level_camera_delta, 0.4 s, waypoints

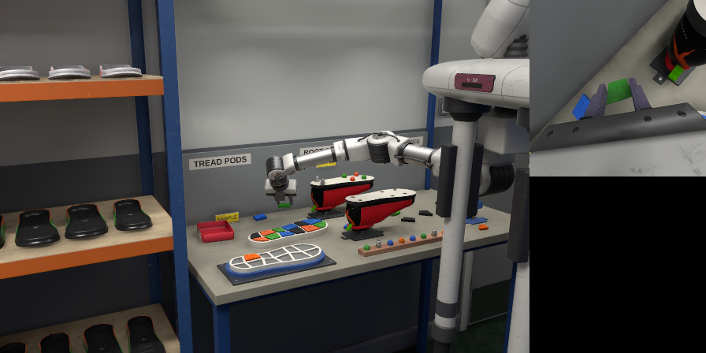R 69 526 1777, 16 73 67, 98 -2 -21, 39. Base. Camera 597, 0 23 97, 100 2 0

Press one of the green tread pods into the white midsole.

R488474435489451491489 B500500500
